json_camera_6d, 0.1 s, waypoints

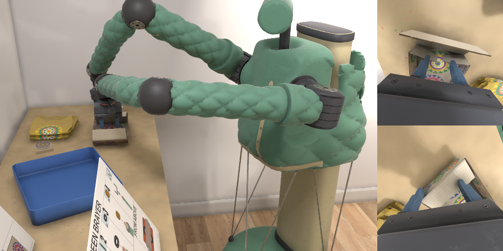R -365 -60 2001, 17 89 42, 91 2 -41, 85. L -329 19 1832, -1 87 49, -99 5 -12, 49. Base. Camera 825, 0 -91 -41
{"right": {"position": [-0.365, -0.060, 2.001], "rotation": [0.376, -0.457, 0.806, 0.910, 0.018, -0.414], "gripper": 0.085}, "left": {"position": [-0.329, 0.019, 1.832], "rotation": [0.128, 0.488, -0.863, -0.992, 0.051, -0.119], "gripper": 0.049}, "base": [0.000, 0.000, 0.000]}

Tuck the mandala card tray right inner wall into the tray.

{"right": {"position": [-0.363, -0.054, 2.001], "rotation": [0.432, -0.382, 0.817, 0.902, 0.162, -0.401], "gripper": 0.088}, "left": {"position": [-0.329, 0.025, 1.833], "rotation": [0.117, 0.483, -0.867, -0.993, 0.051, -0.106], "gripper": 0.051}, "base": [0.000, 0.000, 0.001]}
